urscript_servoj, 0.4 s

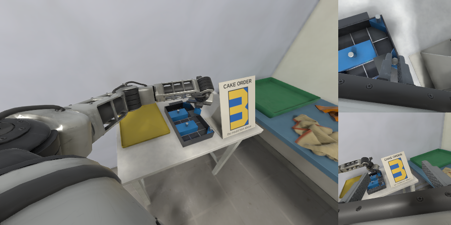R joints 6 37 60 136 -76 84 -12, 329 -321 432, 80 60 -7, 60 -80 2, 110. L joints 67 29 -71 79 -142 81 69, 617 193 128, 50 19 -84, 35 -94 0, 13. Torso joints 463. Head 34 42. Camera 110 47 523, 62 42 -67, 56 -83 0
servoj([0.1119, 0.6414, 1.0398, 2.3774, -1.3351, 1.4723, -0.2055]) # right
rq_move(0) # right
servoj([1.1614, 0.5008, -1.2326, 1.3812, -2.4697, 1.4108, 1.1963]) # left
rq_move(224) # left
set_torso([0.463])
set_head([0.5934, 0.7339])

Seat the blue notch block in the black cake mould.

servoj([0.1120, 0.6405, 1.0400, 2.3762, -1.3342, 1.4727, -0.2071]) # right
servoj([1.1641, 0.4571, -1.2362, 1.3218, -2.4906, 1.4065, 1.2267]) # left
rq_move(255) # left
set_head([0.5905, 0.7340])
